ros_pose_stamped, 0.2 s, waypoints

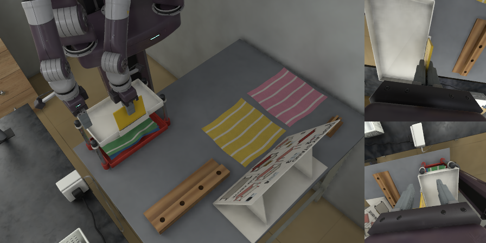R 319 -312 304, 1 0 -100, -99 -12 -1, 57. L 336 -156 255, 0 -1 -100, 99 13 0, 8. Base. Camera 1075 -329 1122, -54 27 -80, 54 84 -8
right_pose: {position: {x: 0.3189, y: -0.3120, z: 0.3044}, orientation: {x: -0.747, y: 0.665, z: -0.002, w: 0.004}}
right_gripper: {position: 0.0568}
left_pose: {position: {x: 0.3364, y: -0.1564, z: 0.2549}, orientation: {x: 0.660, y: 0.751, z: -0.002, w: 0.002}}
left_gripper: {position: 0.0083}
base: {forward: 0.0000, left: 0.0000, turn_left: 0.000}

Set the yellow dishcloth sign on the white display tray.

right_pose: {position: {x: 0.3190, y: -0.3120, z: 0.3044}, orientation: {x: -0.747, y: 0.665, z: -0.002, w: 0.004}}
left_pose: {position: {x: 0.3362, y: -0.1565, z: 0.2507}, orientation: {x: 0.659, y: 0.752, z: -0.002, w: 0.001}}
left_gripper: {position: 0.0084}
base: {forward: -0.0001, left: -0.0001, turn_left: 0.000}
